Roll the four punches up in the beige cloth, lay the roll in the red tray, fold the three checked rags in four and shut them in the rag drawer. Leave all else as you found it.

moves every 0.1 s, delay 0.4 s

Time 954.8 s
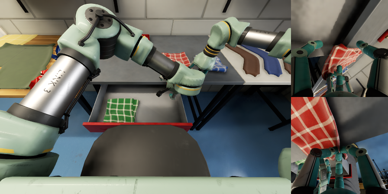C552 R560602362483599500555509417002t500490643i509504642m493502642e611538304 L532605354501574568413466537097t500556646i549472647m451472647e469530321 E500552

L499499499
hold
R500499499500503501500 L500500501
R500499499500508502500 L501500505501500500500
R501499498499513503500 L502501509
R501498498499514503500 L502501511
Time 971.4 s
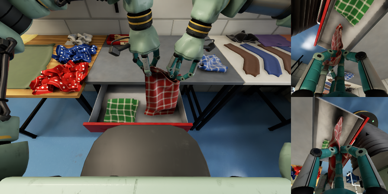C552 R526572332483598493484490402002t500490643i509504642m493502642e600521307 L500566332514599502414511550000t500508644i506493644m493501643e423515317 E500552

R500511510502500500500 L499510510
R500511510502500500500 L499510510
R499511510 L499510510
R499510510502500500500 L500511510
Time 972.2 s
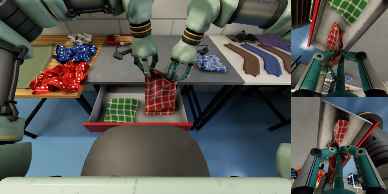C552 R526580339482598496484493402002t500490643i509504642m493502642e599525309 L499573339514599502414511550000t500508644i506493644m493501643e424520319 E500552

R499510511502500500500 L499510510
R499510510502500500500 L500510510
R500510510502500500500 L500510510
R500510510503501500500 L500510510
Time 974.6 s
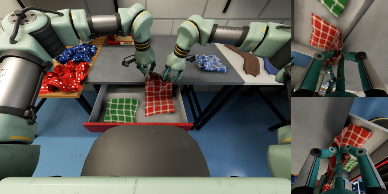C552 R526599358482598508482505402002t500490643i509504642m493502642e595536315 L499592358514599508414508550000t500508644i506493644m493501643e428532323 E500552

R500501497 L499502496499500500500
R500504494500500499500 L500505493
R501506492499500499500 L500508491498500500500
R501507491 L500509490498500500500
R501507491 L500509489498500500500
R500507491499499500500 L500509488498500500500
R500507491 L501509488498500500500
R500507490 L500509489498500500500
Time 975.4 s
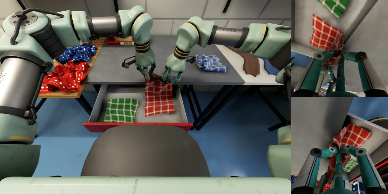C552 R526600357483598507482504402002t500490643i509504642m493502642e596537315 L500594356513599506414509550000t500508644i506493644m493501643e427533324 E500552

R500508490499500499500 L500510489498501500500
R501508491499500499500 L500510489498501500500
R501508491 L500510489497500499500
R501507491499500500500 L500509489
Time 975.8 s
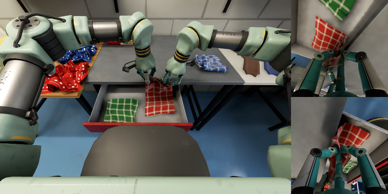C552 R527603354483598506482503402002t500490643i509504642m493502642e597539314 L500597353513599504414510550000t500508644i506493644m493501643e427535324 E500552

R500507491499499500500 L500509489498500500500
R500507491 L501509489498500500500
R500507490499499499500 L501510489498501500500
R501508491 L501510488498501500500
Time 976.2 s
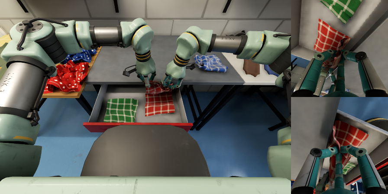C552 R527606351484599505482502402002t500490643i509504642m493502642e598540314 L500601350514599501414511550000t500508644i506493644m493501643e426538324 E500552

R501508491499500499500 L500510489498500500500
R501508491499500500500 L500509489498500500500
R500507491499500500500 L500510489497500500500
R500507491499500500500 L500510489
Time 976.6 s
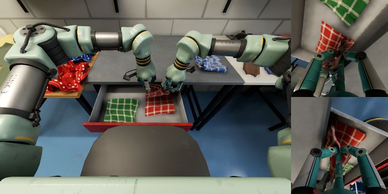C552 R527609348484599504483501401002t500490643i509504642m493502642e599542314 L501604346514599499414512550000t500508644i506493644m493501643e426540325 E500552

R500507491 L500510489498500500500
R501507490499499499500e500501500 L500509489498500500500
R501507490 L500509488498500500500
R500507491 L500510488498501500500
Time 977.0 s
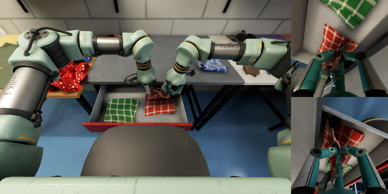C552 R528612346484599503484500401002t500490643i509504642m493502642e600543313 L501608343514599496414514550000t500508644i506493644m493501643e426543325 E500552

R500507491499500500500 L500510489498501500500
R500508491 L500510489498500500500
R501508491498500500500 L500509489498500500500
R501508491 L500509489498500500500
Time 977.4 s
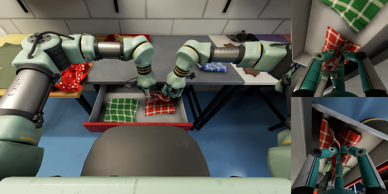C552 R528614343485599502484499401002t500490643i509504642m493502642e600544313 L501611339514599494414515550000t500508644i506493644m493501643e425546325 E500552

R501507491499499499500 L500509489498500499500
R500507491 L500510489498500499500
R500507491 L500510489498501500500
R500507491499500500500 L501509489498501500500
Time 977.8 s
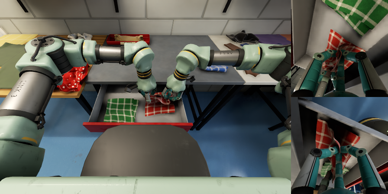C552 R528617340485599500484498401002t500490643i509504642m493502642e601545313 L501615336513599492415516550000t500508644i506493644m493501643e425548325 E500552

R500505493 L501507491
R500503495 L500503495499500500500
hold
hold
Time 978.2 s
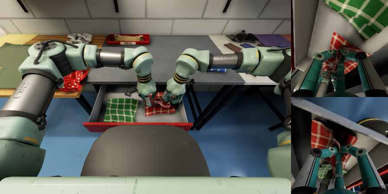C552 R529620338486599500485497401002t500490643i509504642m493502642e601547313 L501618333514598489415517550000t500508644i506493644m493501643e425551325 E500552

hold
L500499499
R500500499500500499500 L500500498
R500502498 L500502497499500499500
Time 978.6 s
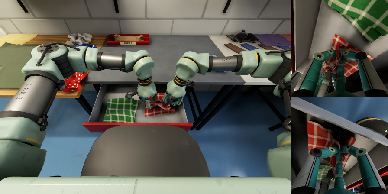C552 R529621336485599499485496401002t500490643i509504642m493502642e602548313 L502620331514598488415518550000t500508644i506493644m493501643e425552325 E500552

R499503498 L499504496
R499504497499500499500 L499505495498500499500
R499504497 L499506495
R499504497499501499500 L499506495
R499504497 L499505495499500499500
R499504497500501499500 L499505495
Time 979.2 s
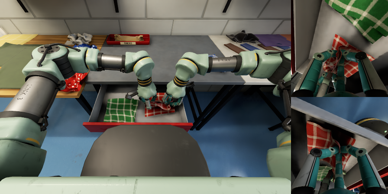C552 R529622336486599499485496401002t500490643i509504642m493502642e601548313 L502621331514598487415519549000t500508644i506493644m493501643e425553325 E500552

R499504497 L499505495498501499500
R499505497499500499500 L499505495
R500505497499500499500 L499505496
R500505497 L499505496499500499500
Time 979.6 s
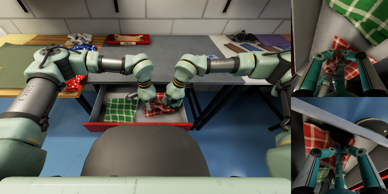C552 R529624335487599498484496401002t500490643i509504642m493502642e601549313 L502623329515598486415520549000t500508644i506493644m493501643e424555325 E500552

R500504497499501499500 L499506495499500499500
R499504497 L499506495499500499500
R499504498 L499505495499500499500
R499504498500500499500 L499505496498500499500
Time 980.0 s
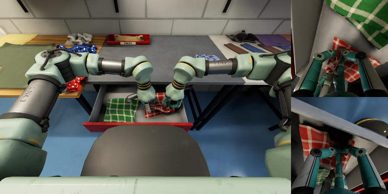C552 R529626335488599497484495401002t500490643i509504642m493502642e600550314 L502625328515597484416521550000t500508644i506493644m493501643e424557325 E500552

R499504497500500498500 L499505496
L499504497
hold
R500500499 L499500498
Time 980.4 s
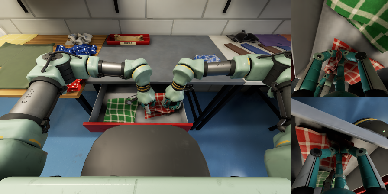C552 R529628334489599496483494402002t500490643i509504642m493502642e600551314 L502628327517597483416523549000t500508644i506493644m493501643e423559325 E500552

hold
hold
hold
Lm527512478
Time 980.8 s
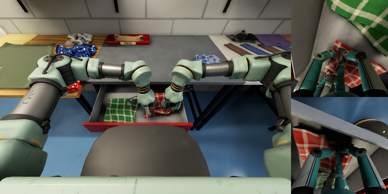C552 R529629334490599496483494402002t500490643i509504642m493502642e599551315 L501629326517597481416524549000t500508644i506493644m493501643e423560325 E500552

R500500498t500517490i477488483m522490483 Lt500481488i476518479m524510482
Rt500507497i488495494m510496494 L499499498t500491495i488511491m513503493
R500501497t500494502i503503502m495505502 Lt500504501i503502500m497495502
R499501497t500492503i506505504m492507504 Lt500505502i506500502m495493504
R499501497t500488503i511507504m489509504 L500499498t500510502i510498502m491490504
R499501497t500494502i507504503m493505503 Lt500505501i508499502m494490503
Rt500495501i506503501m494503501 L500498497t500505501i506498501m495494501
R499500497t500499500i502501500m498501500 Li501499500m499498500
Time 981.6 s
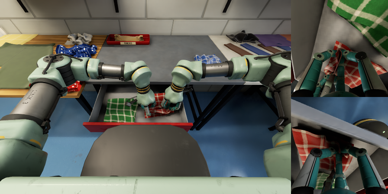C552 R529629333490599496483494402005t500488644i509505643m491504643e599552314 L501629326517597481416524549003t500510645i507493645m491500644e423560325 E500552

Rt500497500i503502500m497502500 L499498497t500504501i501498500m499500500
R499499497t500498500i501501500m499500500 Li500499500m500501500
Rt500495500i503502500m497502500 Lt500505500i502499500m498500500
R499499497t500497500i501501500m499500500 L499499498t500503500i501500500m499500500
